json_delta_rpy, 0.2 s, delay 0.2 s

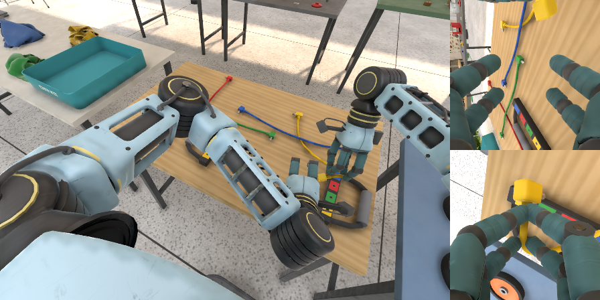R 507 -73 141, -39 -10 -91, 86 31 -40, 0, tips 19 -2 130, 19 6 133, -19 8 133, -19 -11 133. L 433 9 160, 85 12 -52, -48 -23 -84, 43, tips 19 30 131, 19 -30 131, -19 -30 131, -19 30 131. Base. Camera 120 38 589, 53 31 -79, 51 -86 0

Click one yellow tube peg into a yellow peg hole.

{"left": {"position": {"x": -0.1, "y": -1.7, "z": -0.6}, "rotation": {"roll": 0.2, "pitch": -0.2, "yaw": 0.0}}}
